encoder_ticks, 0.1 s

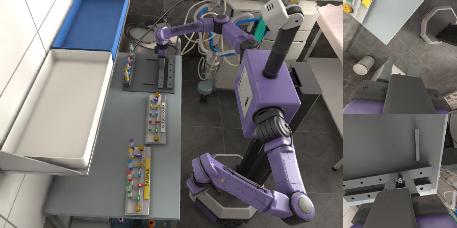R joints 76 73 97 88 -63 -101 48, 510 -458 32, 0 0 -100, -3 -100 0, 28. L joints 131 103 66 123 -37 -137 15, 357 441 162, 0 0 -100, -86 -52 0, 38. Torso joints 768. Camera 496 864 1159, -3 -63 -78, -100 0 4
2918,2877,3149,3047,1335,903,2590,28,3535,3217,2793,3447,1626,491,2218,38,768

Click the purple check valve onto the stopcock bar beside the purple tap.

2919,2878,3149,3046,1337,901,2590,0,3535,3217,2793,3447,1626,492,2218,38,768
